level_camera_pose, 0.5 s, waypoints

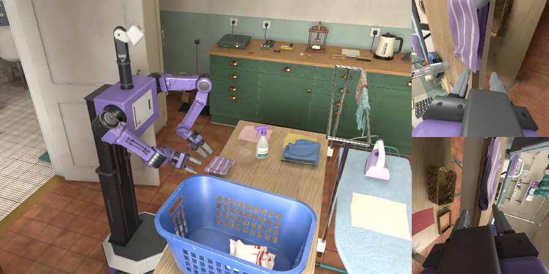R -56 1218 1620, 91 32 -26, 39 -89 23, 54. L 4 1207 1747, 71 66 -25, -58 75 32, 48. Base. Camera 2032, 0 53 85, 100 1 0
R486804655591532474539411523054 L501802687571566475442575532048 B500500500

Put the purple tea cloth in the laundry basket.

R487806654589536473537407496058 L502806685586544473459590515051
